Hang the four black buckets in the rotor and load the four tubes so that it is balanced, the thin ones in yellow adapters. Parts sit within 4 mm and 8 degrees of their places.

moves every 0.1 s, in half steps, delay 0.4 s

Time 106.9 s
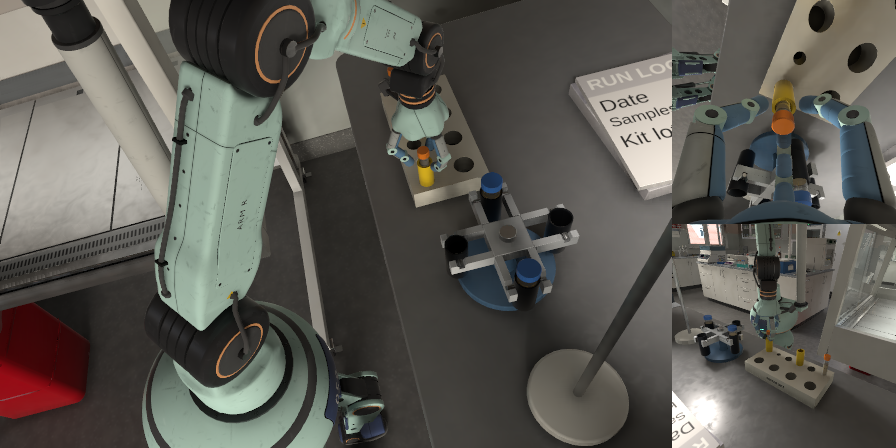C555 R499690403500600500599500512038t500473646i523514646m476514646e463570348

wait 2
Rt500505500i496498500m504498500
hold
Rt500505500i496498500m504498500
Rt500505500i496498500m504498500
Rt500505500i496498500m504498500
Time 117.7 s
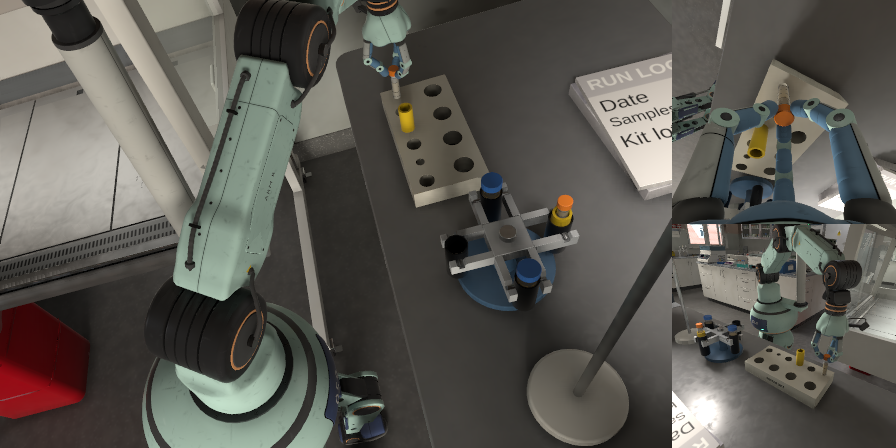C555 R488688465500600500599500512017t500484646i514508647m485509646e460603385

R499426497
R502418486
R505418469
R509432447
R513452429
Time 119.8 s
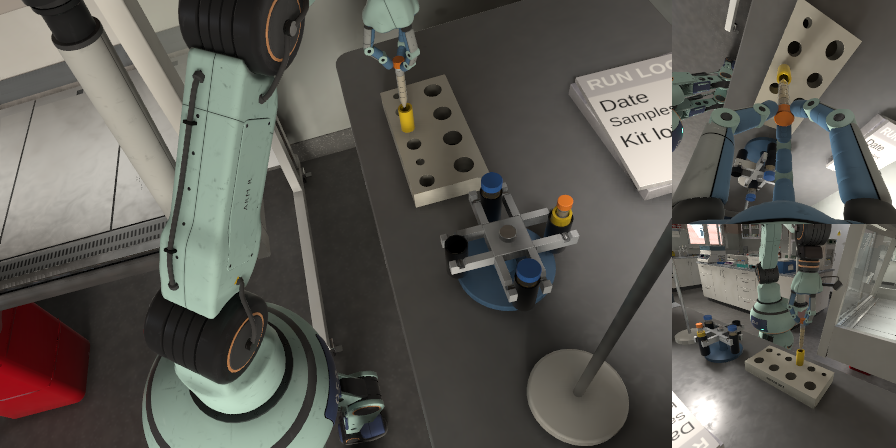C555 R492663440501600500599499512017t500484646i514508647m485509646e458577363

R500566500
R500554500
R501540498
R501528498
R500522500
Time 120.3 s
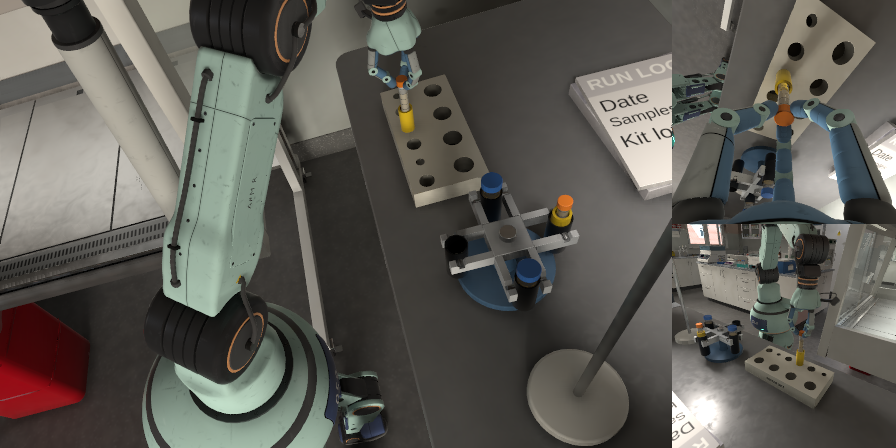C555 R492677440501600499599499512017t500484646i514508647m485509646e460581367

R500512500
hold
hold
Rt500504498i495497497m505497497
Rt500501500i499500500m501500500
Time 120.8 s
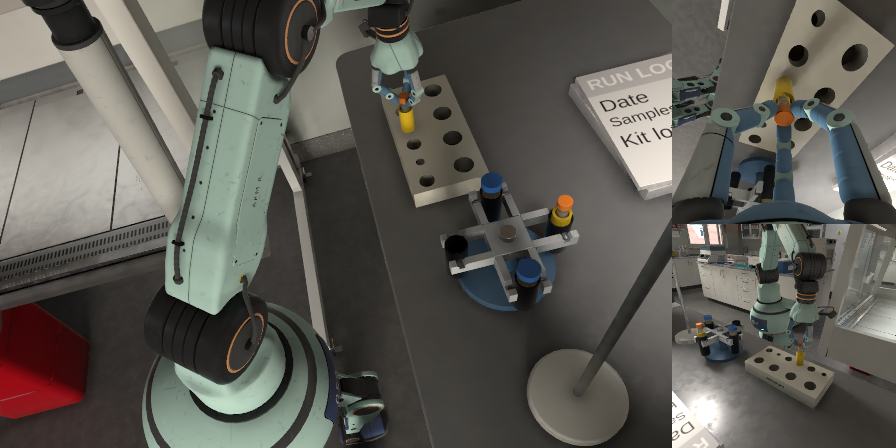C555 R492685440501600499599499512017t500484646i514508647m485509646e461583369

Rt500498500i502501500m498501500
Rt500496500i503502500m497502500
Rt500489500i509505500m491505500
Rt500490500
Rt500494500i506503500m495503500
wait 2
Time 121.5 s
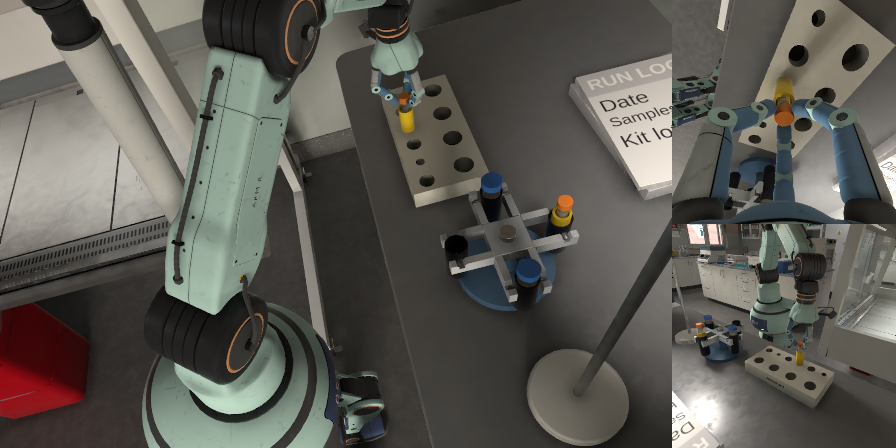C555 R492685440501600500599499512024t500481647i517510647m482510646e461583369

hold
R500506500
R500516500501500503500
R503526499
R503530499
R500528500
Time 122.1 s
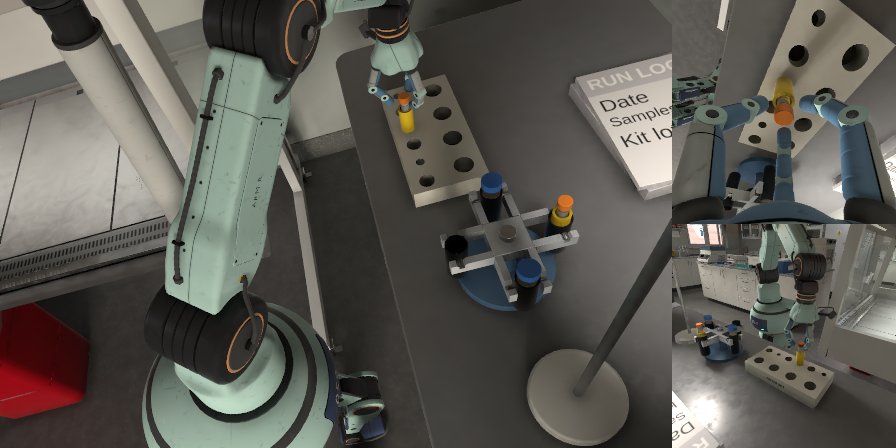C555 R492685440501600500599499512039t500472647i524514647m476514647e461584369

R497522501
R500514500
R500506500
hold
hold
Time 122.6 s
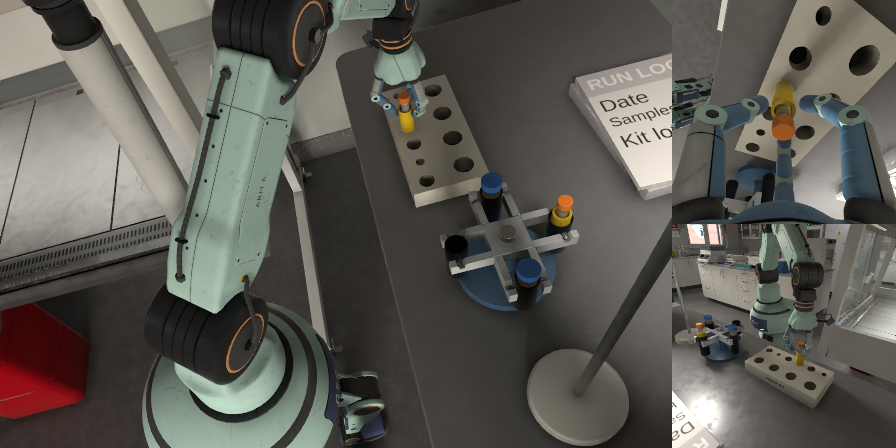C555 R493691440500600500599500512039t500472647i524514647m476514647e463586370

Rt500505500i495497500m504497500
hold
Rt500505500i495497500m504498500
Rt500505500i495497500m504498500
Rt500505500i495497500m504498500
Rt500501500i499500500m504498500
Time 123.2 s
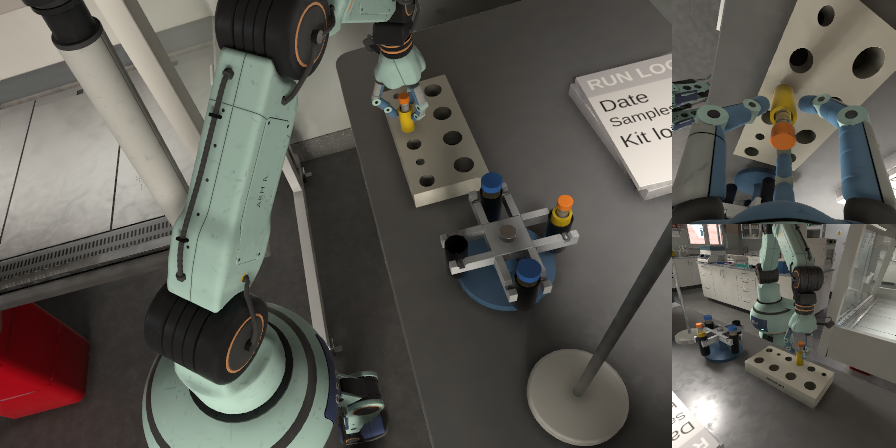C555 R492693440500600500599500512033t500476647i521512647m478512647e463587371

Rt500503499i497498498m502499499
Rt500506497i492495496m506497497
Rt500508496i490494495m508495496
Rt500507497
R500490500
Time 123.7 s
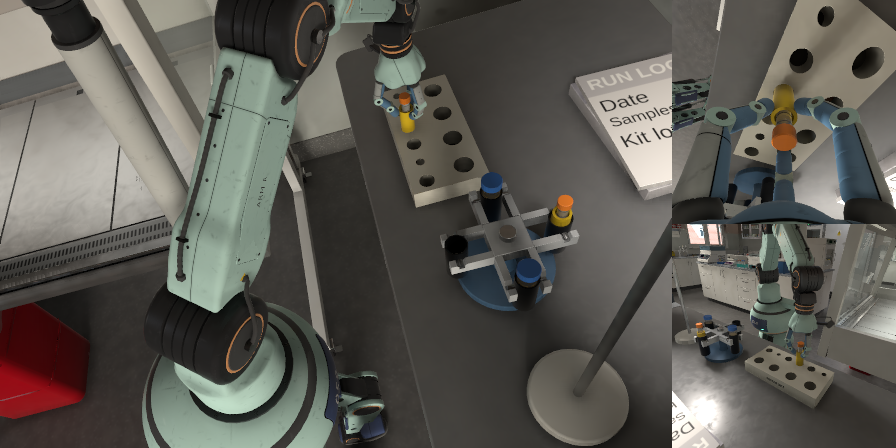C555 R492693440500600500599500512026t500479647i518511647m482511647e463587371

R500472500
R501446498
R501420498
R500406489
R504404476t500507497i490494496m509495496
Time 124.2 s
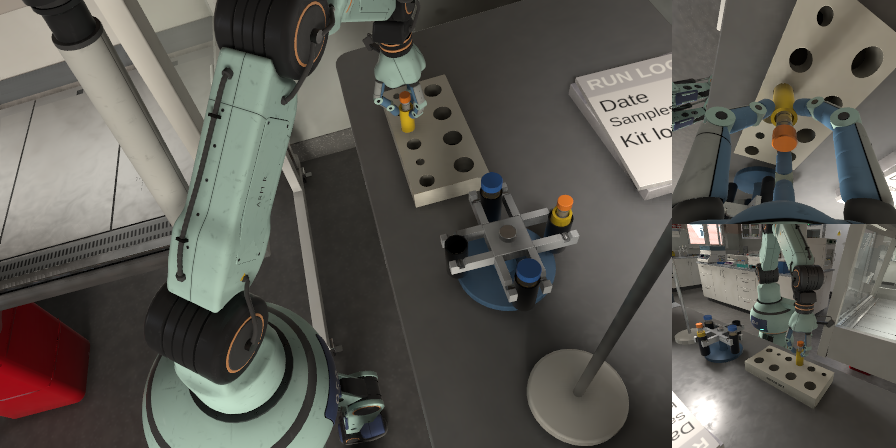C555 R492692440500600500599500512024t500480646i517510647m482511646e463586371

R509412456t500508497i489493495m510494495
R511430432t500509496i488493494
R515452414
R518476403
R518492398
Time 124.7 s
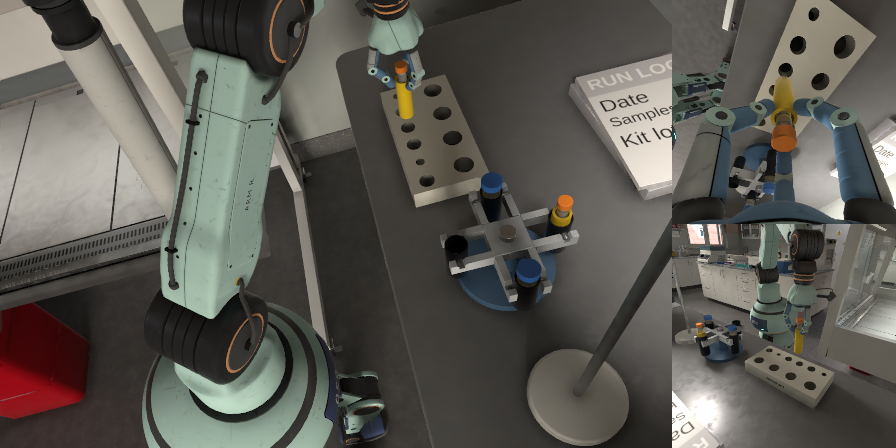C555 R493669436500600500599499512024t500480646i517510647m482510646e459578363

R519500396
R519502396
R518502398
R516502397
R518502398
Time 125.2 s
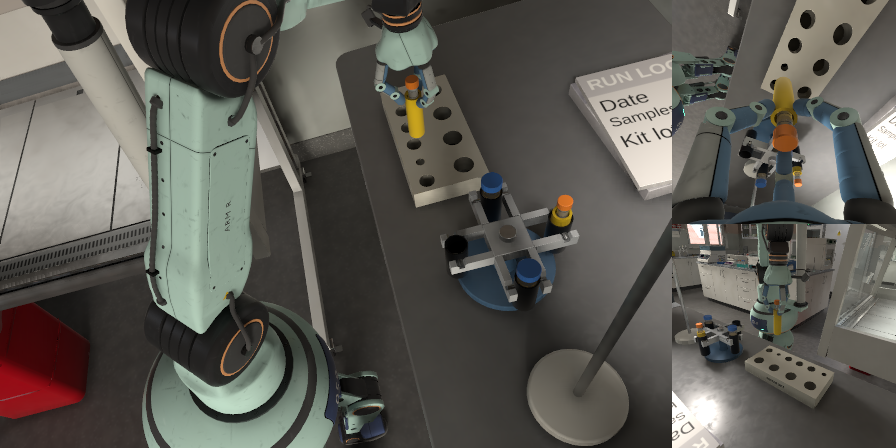C555 R498660411500600501599500512024t500481646i517510647m482510646e456565344

R519502396
R518502398
R518502398
R518500403
R516500417
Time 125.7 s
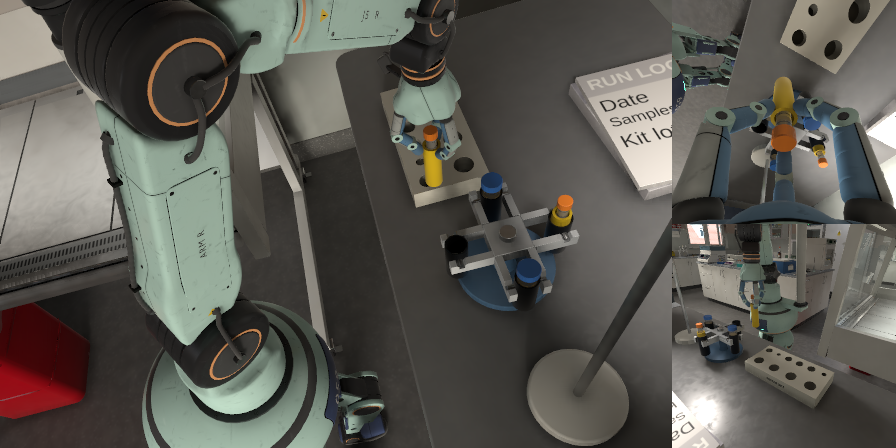C555 R503661380500600501599500512024t500481646i517510647m482510646e449558324

R511500441
R506502468
R503500488t500508497i490494495m509494495
Rt500506498i492495497m507495497
R500500500
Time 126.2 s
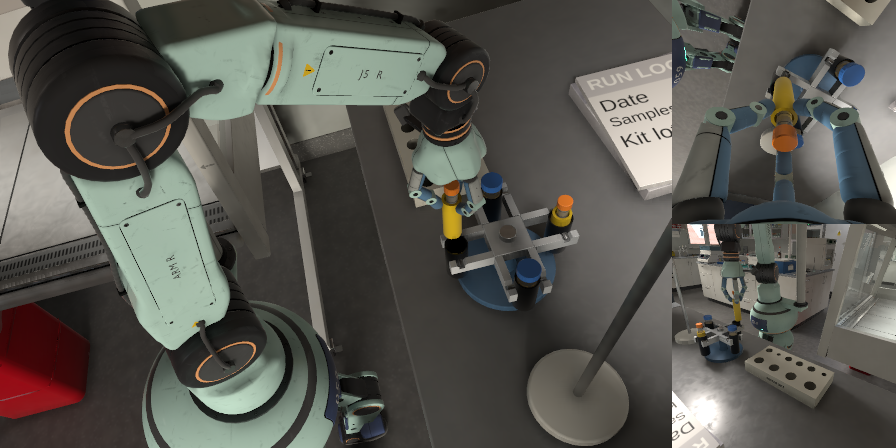C555 R507661357500600501599500512024t500481646i517510647m482510646e444555316

Ri492495496
R500504500
R497510501
R497516501
R500522500
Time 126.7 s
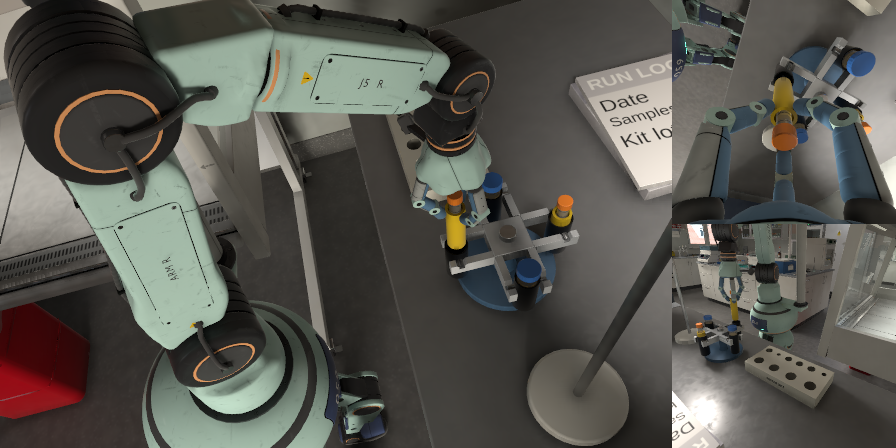C555 R508662354500600500599500512024t500480647i517510647m482510646e443555315

R500528500
R500538500501500498500
R500550500
R500560500
R500560500t500508497i490494496m509495496
